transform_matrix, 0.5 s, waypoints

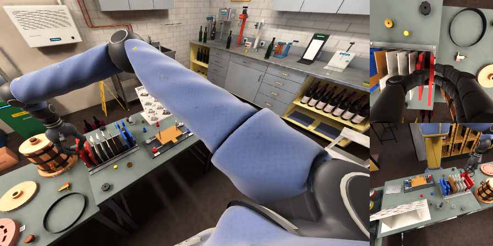R 811 248 178, 0 0 -100, -16 99 0, 4, tips 0 -13 175, 15 13 178, -15 14 177. Base. Camera 132 -42 777, 64 -37 -67, -49 -87 0
matrix: -0.988 -0.156 -0.002 0.811 -0.156 0.988 -0.004 0.248 0.002 -0.004 -1.000 0.178; gripper: 0.004; thumb: 0.000 -0.013 0.175; index: 0.015 0.013 0.178; middle: -0.015 0.014 0.177
base: 0.000 0.000 0.000

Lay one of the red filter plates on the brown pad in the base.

matrix: -0.991 -0.135 0.022 0.807 -0.134 0.991 0.027 0.238 -0.026 0.024 -0.999 0.329; gripper: 0.000; thumb: 0.000 0.014 0.160; index: 0.015 -0.011 0.167; middle: -0.015 -0.009 0.166
